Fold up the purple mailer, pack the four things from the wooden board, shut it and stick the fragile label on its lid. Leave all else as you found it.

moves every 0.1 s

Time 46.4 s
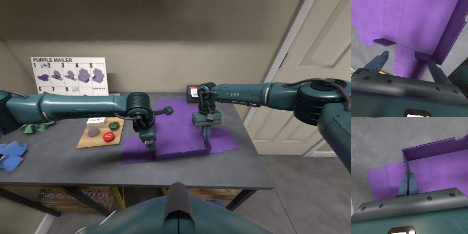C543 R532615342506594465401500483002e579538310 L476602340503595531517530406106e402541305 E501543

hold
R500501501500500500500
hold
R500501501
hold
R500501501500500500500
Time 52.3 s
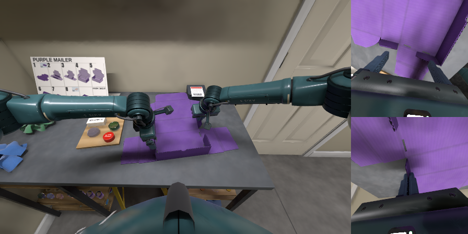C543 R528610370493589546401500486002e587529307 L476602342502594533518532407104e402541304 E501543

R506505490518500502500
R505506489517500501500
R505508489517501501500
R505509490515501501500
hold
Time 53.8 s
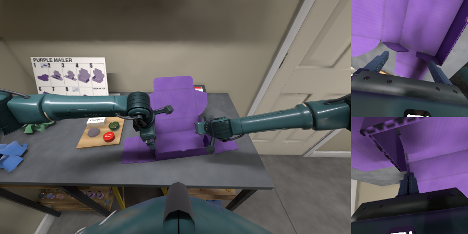C542 R530612361489570570401499486003e599537301 L476602342502595533518532407105e402541305 E501543

R505523487483500496500 L501520511489503500500
R504522490486500496500 L501522510486502499500
L501521505486501499500
R503516497 L501519501488501499500
L501518499489501499492
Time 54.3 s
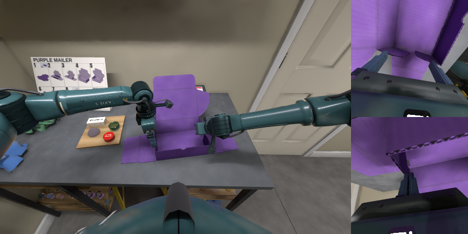C542 R530615358490578561401499485002e598535302 L477606346507600506514505401109e407543307 E501543

L499518497493500500500
L499519494495500501492
L499520491496500501492
R502510502496501499500 L499520489495500501492
R502508502 L498519490495501501495
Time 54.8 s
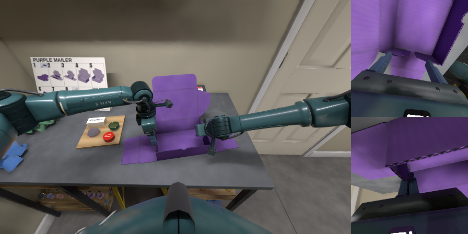C543 R530617357490579560401499485003e597535302 L477607345508600506515504401090e407544307 E501543

L498519491
hold
hold
R500501501500500500500
hold
hold
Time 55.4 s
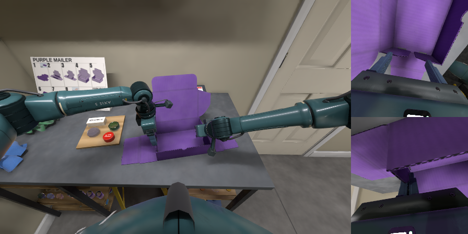C543 R530617356490579561401499485002e597536301 L477607344508600505515504401087e406544306 E501543

R500501502
R500501501500500500500
hold
hold
hold
R500501501499500500524 L499519492496501502493
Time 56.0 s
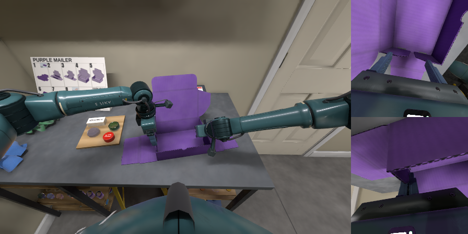C543 R530617356490579561401499485002e598536301 L477607344508600505515504401087e406544306 E501543

R500499499498501499500 L499520491496501502485
R503487490496501499500 L498521492
R506474480496501499540 L498519494
R511469478493500499536
R516473483489499500500
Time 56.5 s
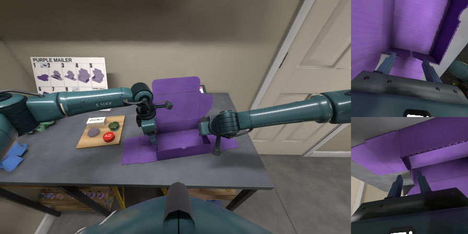C543 R533607350492583556401500486042e602528298 L477608344508600504515502401070e407544307 E501543

R527483496488500500500
R537494508487500500500
R541501514487500500500
R541504516487499500500
R536515512487499500500
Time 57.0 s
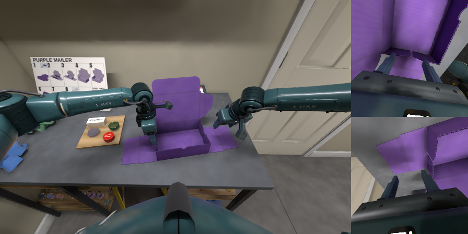C543 R552603352491593536401496485060e611522289 L477608343508600504515502401070e407544306 E501543

R531527508488500500500
R525537504488500500500
R519538502488499500500
R511525501e493509508
R503508501498500500500e497500503
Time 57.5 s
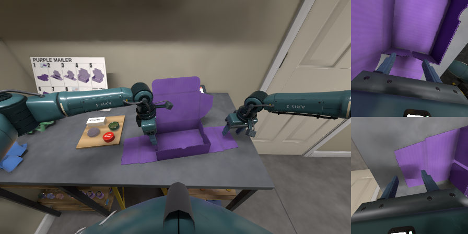C543 R564618354490598516401493486060e610530292 L477608343508600503515502401070e406544306 E501543

hold
hold
R500510505500499499500
R500517508500498499500
R498518506
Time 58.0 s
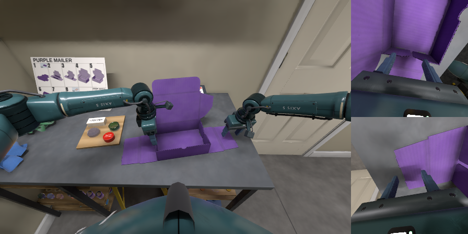C543 R564622356491598516401493484060e608532293 L477608343508600503515502401070e407544306 E501543

R498514503
R499508501
hold
hold
R498502500
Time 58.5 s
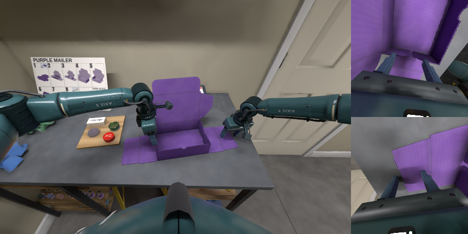C543 R564625356491598517401494484060e607533295 L477608344508600503515502401070e407544307 E501543

R497501500
R494501500
R492501500
R493501500
R495501500
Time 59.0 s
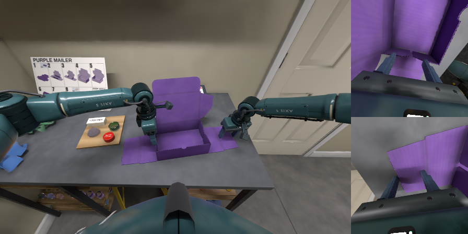C543 R561625356491598516401494484060e606533295 L477608343508600503515502401070e407544307 E501543

hold
hold
R496497501499500503500
R495493500499500505500
R494488500499499508500
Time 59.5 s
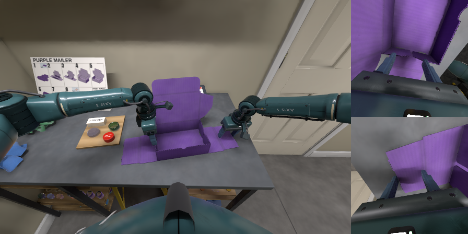C543 R561623356488598516402491484061e607533294 L477608343508600503515502401070e406544306 E501543

R493484500498499511500
R491482500498500513500
R488482499498500513500
R485481498497500513500
R483482498497499513500
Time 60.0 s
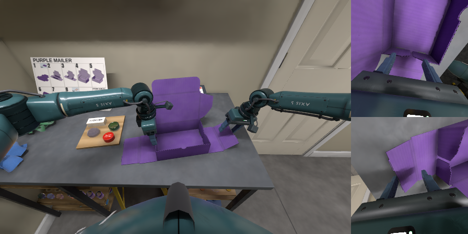C543 R559614355472595514405474485062e612533289 L477608343508600503515502401070e406544307 E501543

R481485497498499511500
R479489497498500509486
R479494498499500506500
R481501498499499503475 L498519494
R481506498
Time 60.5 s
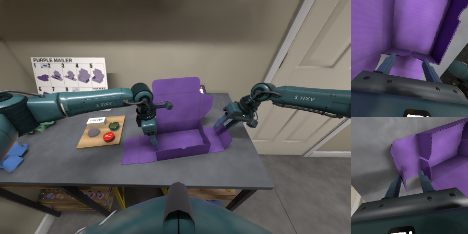C543 R550606354459591511409461485042e613533289 L477608344508600503515502401070e407544307 E501543

R481511498500500500482e491498509
R481517498e490500510
R483522499500500500493e491507509
R487527499499500501500
R488524500500500502500
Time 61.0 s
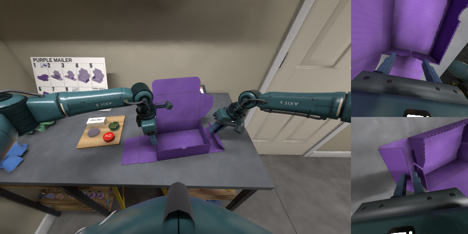C543 R541612352459591511409461485018e608534293 L477608343508600503514502401070e407544306 E501543

R493523500500500502500
R497521501499500502500
R500514501
R501507501500500500500
hold
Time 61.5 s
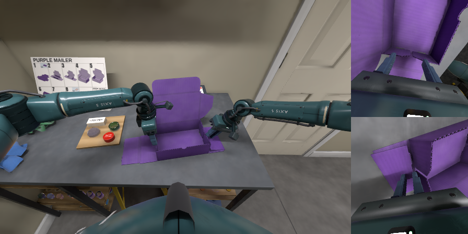C543 R538621352456589511411458485017e607539295 L477608343508600503515502401070e407544307 E501543

R501503501500500499507
R498496501500500497500
R498489500500500495506
R500482501501500493500
R506479502502500490506
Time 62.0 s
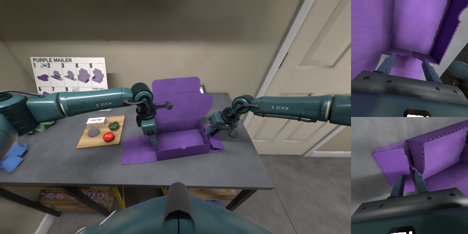C543 R538616352462592511408464485028e606535296 L477608343508600503515502401070e406544306 E501543

R514481504502500487500e496475502
R521486505502500485505e495477502
R524496506502500484500e495484502
R524507505502501485500e493491504
R517518504502501488500
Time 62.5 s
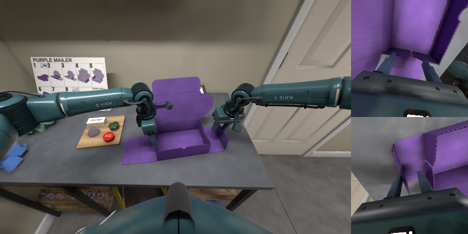C543 R549611354488598516402490484040e603525297 L477608343508600503515502401070e407544307 E501543

R508525503501500491490
R503527502500500495500
R501525501500500497481
R500516501e497511503
hold
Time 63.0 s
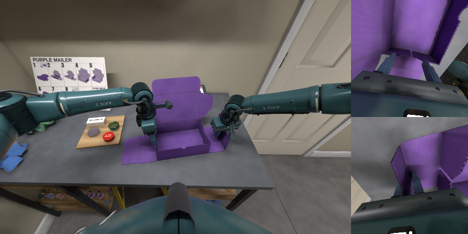C543 R551622354497599517401500484016e599529300 L477607343508600503515502401070e407544306 E501543

hold
hold
R500501501500500500484
hold
R499501501
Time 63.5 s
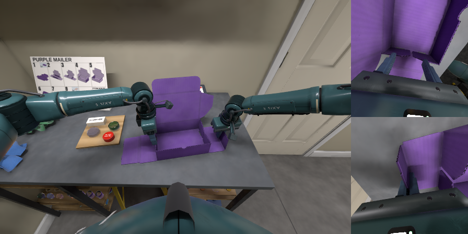C543 R551622354498598517401500484004e599529300 L477607343508600503515502401070e406544306 E501543

hold
hold
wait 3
R496497501
R495492500498500500500
R494488500498500499500
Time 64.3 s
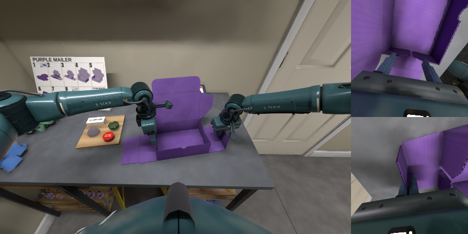C543 R551621354499598517401502484002e599528300 L477607343508600503515502401070e406544307 E501543

R492486500497500497500
R490486499496500495500
R489486499495500494500
R487487499494501494500
R485488498494501494500
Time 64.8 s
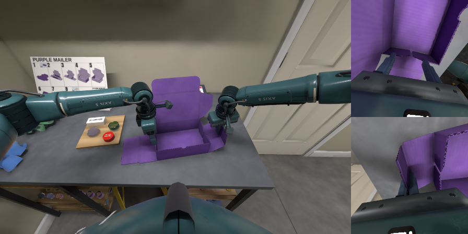C543 R548613354510598516402512484003e594523303 L477607343508600503515502401070e406544307 E501543

R484489498494501494500
R482490498494501494500
R481492498494502495500
R481495498494502496500
R482498499494502497500
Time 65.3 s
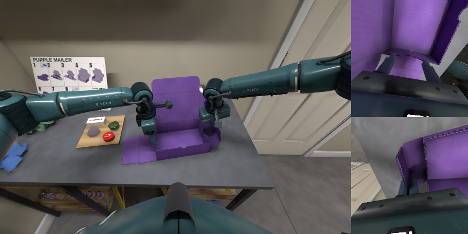C542 R541606352522597512404524484003e584519307 L477607344508600503515502401070e406544307 E501543

R482500500495502499514
R486505500495501504509
R490511501495501509522
R492512501496501512500
R491514500497500515518
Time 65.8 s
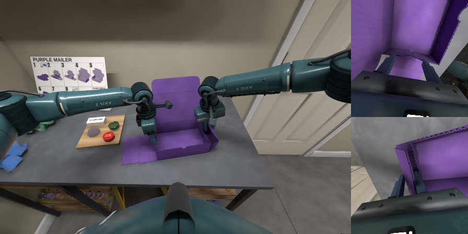C543 R536607352516599507403516484027e583521308 L477607344508600503515502401070e406544307 E501543

R488513499497500518500
R488511499498500520512
R483511498499499522500
R483507499500500522510e522513490
R479507499502500524500
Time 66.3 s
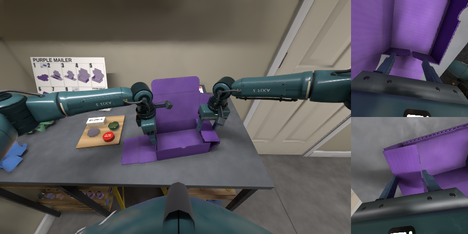C542 R532607352485599505402486485069e594526303 L477607344508600503515502401070e406544307 E501543

R480504501503501524512
R480505501502501524500
R481505502502501524511
R481504501502502524500
R483504501502502525500
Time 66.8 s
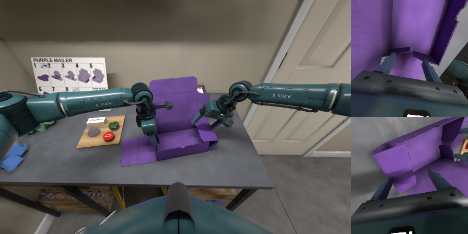C542 R528602353453587514412455487095e606533296 L477608344508600503515502401070e406544307 E501543

R484505502502502526500
R490508502501503524490
R494512505503504520500
R497515507505504515491
R497519505505504506500
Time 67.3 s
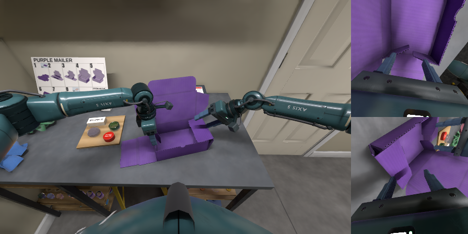C542 R527598354431569523428432489074e614542288 L477608344508600503515502401070e407544307 E501543

R496520505505504498500
R493522505505503492500e492488510
R491524505506502488500
R490524502505501486500
R491524502505501486493
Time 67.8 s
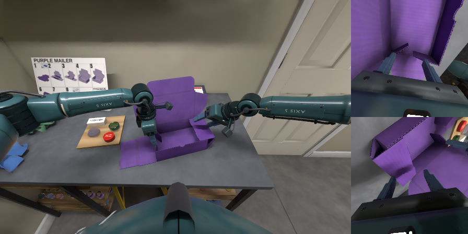C542 R527601356447576538416448486073e611532292 L477608344508600503515502401071e407545307 E501543

R491525503505501487500
R490525504505501489489
R491526504502500490500e482504515
R492528505500499491493
R493532506500498492500
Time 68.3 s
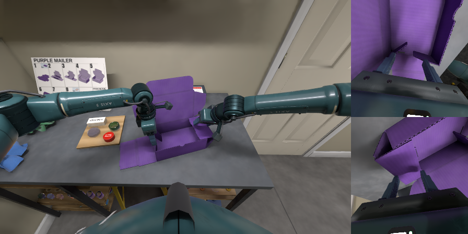C542 R528605358473583548404477486054e602527299 L477608344507600503516502401072e406544307 E501543

R493536505499498493493
R490540506498498495500
R489544503497498497489
R500504505499500500500 L499504505499500500500
R502505505497501501506
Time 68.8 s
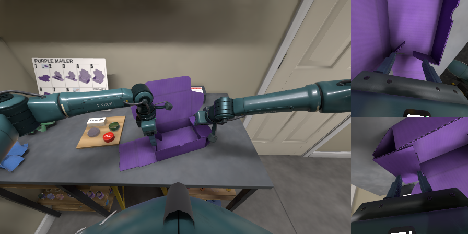C542 R528606360483584551402490484040e598526301 L477608343507600502515501401072e407544307 E501543

R502505505
L499505497
hold
hold
L498503498499497500496
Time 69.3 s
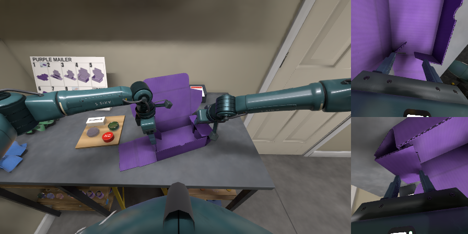C543 R529606360483584551402489485049e598526300 L476607344507600503516502401072e406544306 E501543

L496500498499493500492
L495499499500491500500
L495497499500491500496
L495495500500491500500
L495496500500492500500
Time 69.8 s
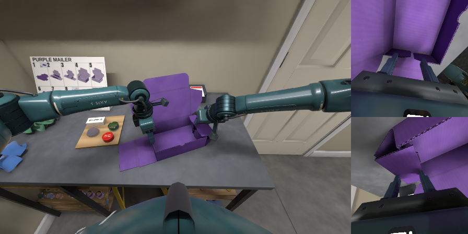C543 R529606360483584551402489485050e598526300 L474605343506600504531502405060e404543305 E501543

L497501500500495500500
L499506500
L500508500
L500508500
L500505501
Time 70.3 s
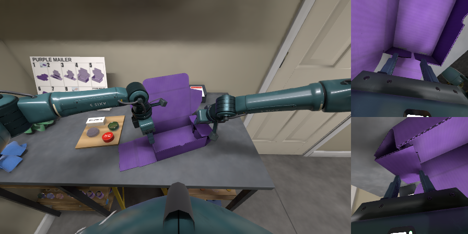C543 R529606360483584551402489485050e598526300 L473607343506600505535502406059e404544305 E501543

hold
L500504500499500500500
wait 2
L500507499498501500500
L501509497497502499500
L501513496496502499500
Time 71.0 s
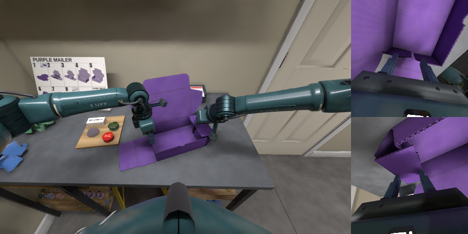C543 R529606361483584551402489485050e598527301 L474607343507600504534501406059e404544305 E501543

L501516496497501500500
L500519496
L500521495
hold
hold
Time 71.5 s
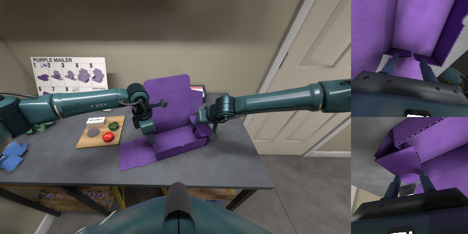C543 R529606361483584551402489485050e598527301 L474608343507600505534502406058e404544305 E501543

R503505501498494499510
R506505503497489498520
R508505505496487498500
R507505504496487499518
R506507503495492503500
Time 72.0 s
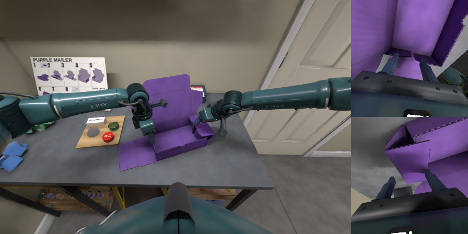C543 R531607363474586544406488468079e600525299 L474608343507600505534502406057e404544305 E501543

R505509502493496507506
R505510502492498510500
R503510501492499511500
R502510501491499512500
R500510501491498513496
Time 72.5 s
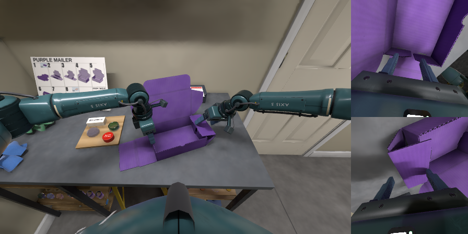C543 R532610363454583530413463469084e605532297 L474608343508600504534502406057e404544305 E501543

R498509501491498513500
R497508501492499512487
R496505501495499508500
R496504502497500504500
hold
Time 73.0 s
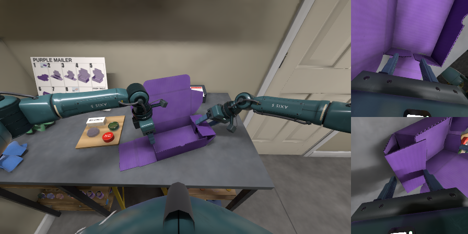C543 R531611363439577521421445472071e606542295 L474608343507600504534502406057e404544305 E501543

R498503502
hold
R499503502
hold
R496503502500500499500
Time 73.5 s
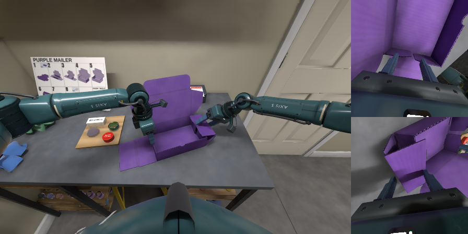C542 R530611363439577521421445472071e606542295 L474608343508600504534501406057e404545305 E501543

R491503501501500498500
R488500500
R486498500
R487495501500501499500e494490506
R488493500501501500500e495489505
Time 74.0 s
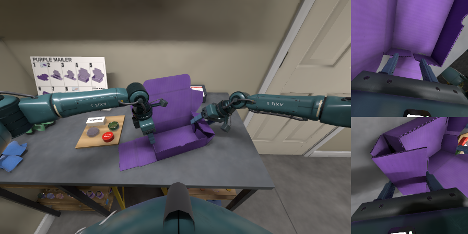C543 R524608362441578522420447472072e604539297 L474607343508600504534501406057e404544305 E501543

R488494500502501500500
R487495501503501500500
R487496503503501499500
R486497503503501500500
R488499503503501500500
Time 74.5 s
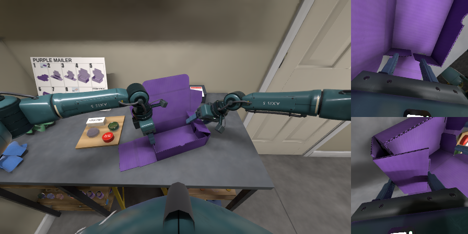C543 R520607361445579527417452471077e601534299 L474608343507600504535501406057e403545305 E501543

R490500504503501499494
R491499504502500500500
hold
R494500502500500503500
hold
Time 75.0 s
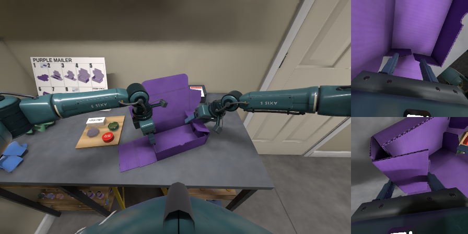C543 R519607362447579530416455470076e599532300 L474608343508600504535501406057e404545305 E501543

hold
hold
R492497498499498504514
R489495496498496507519
R489494496497496509500
R494494498496499509500
